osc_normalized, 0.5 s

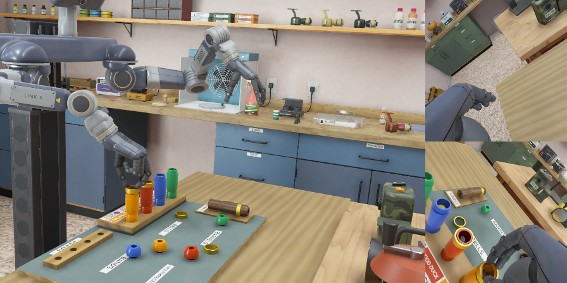R 491 -232 139, 4 2 -100, 87 50 4, 15, tips 15 32 124, 24 62 125, 6 62 125, -10 40 66, -21 39 59. L 559 276 316, 0 0 -100, -99 -17 1, 96, tips 15 12 123, 21 -106 124, 4 -106 125, -13 -107 122, -28 -104 102. Base. Camera 1200 -1142 511, -46 86 -22, 88 48 6

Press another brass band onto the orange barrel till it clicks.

[-0.005, 0.001, -0.077, 0.000, 0.000, 0.000, 0.65, 0.000, 0.000, 0.000, -0.004, 0.003, -0.002, 0.000, 0.000, 0.000, 0.000, 0.000, 0.000, 0.000, 0.000, 0.000, -0.001, 0.002, 0.000, 0.000, 0.000, 0.000, -1.00, 0.000, 0.000, 0.000, 0.000, 0.000, 0.000, 0.000, 0.000, 0.000, 0.000, 0.000, 0.000, 0.000, 0.000, 0.000, 0.000, 0.000, 0.000]
